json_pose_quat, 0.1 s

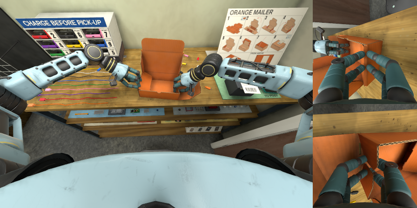R 478 -126 874, 20 40 -89, 6 91 42, 0, tips 17 -1 129, 19 11 132, -19 12 132, -19 -1 127. L 477 85 924, -9 -72 -69, 9 68 -73, 2, tips 19 11 130, 19 -7 128, -19 -7 128, -19 12 130. Base. Camera 116 1 1351, 48 -1 -88, -2 -100 0
{"right": {"position": [0.478, -0.126, 0.874], "rotation": [0.094, 0.051, 0.971, 0.212], "gripper": 0.000, "thumb": [0.017, -0.001, 0.129], "index": [0.019, 0.011, 0.132], "middle": [-0.019, 0.012, 0.132], "ring": [-0.019, -0.001, 0.127]}, "left": {"position": [0.477, 0.085, 0.924], "rotation": [0.025, -0.061, -0.916, 0.396], "gripper": 0.002, "thumb": [0.019, 0.011, 0.130], "index": [0.019, -0.007, 0.128], "middle": [-0.019, -0.007, 0.128], "ring": [-0.019, 0.012, 0.130]}, "base": [0.000, 0.000, 0.000]}

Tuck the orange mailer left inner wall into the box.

{"right": {"position": [0.477, -0.123, 0.870], "rotation": [0.088, 0.047, 0.970, 0.220], "thumb": [0.019, 0.015, 0.119], "index": [0.019, -0.022, 0.111], "middle": [-0.019, -0.024, 0.108], "ring": [-0.019, 0.021, 0.112]}, "left": {"position": [0.477, 0.085, 0.914], "rotation": [0.022, -0.062, -0.930, 0.362], "gripper": 0.000, "thumb": [0.019, 0.010, 0.129], "middle": [-0.019, -0.006, 0.128], "ring": [-0.019, 0.007, 0.128]}}
